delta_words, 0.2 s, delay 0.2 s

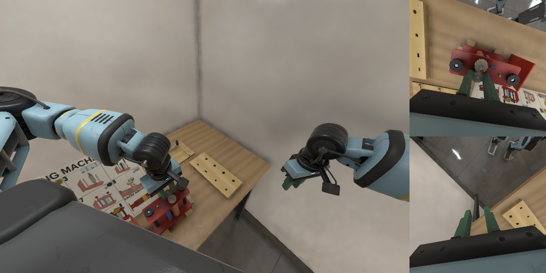R 297 434 247, -1 100 1, -98 -1 -21, 28. L -128 457 233, 0 100 -1, -71 0 -71, 24. Base. Camera 616, 0 65 76, 100 0 0

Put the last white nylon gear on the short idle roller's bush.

R right 0 L down 1 tipaway 0 open 15 B500500500
